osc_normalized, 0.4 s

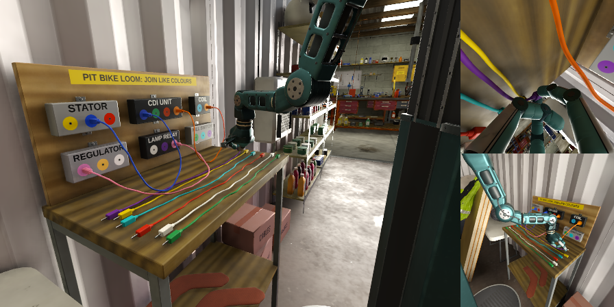R 418 -365 28, 34 -67 -67, 30 -60 75, 21, tips 0 30 107, 8 5 149, -15 8 152. Base. Camera 203 560 267, 25 -93 -27, -97 -25 -2

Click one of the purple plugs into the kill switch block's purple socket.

[-0.002, -0.034, 0.097, -0.017, -0.024, 0.561, 0.92, 0.000, 0.000, 0.000, 0.000, 0.000, 0.000, 0.000, 0.000, 0.000, 0.000, 0.000, 0.000]
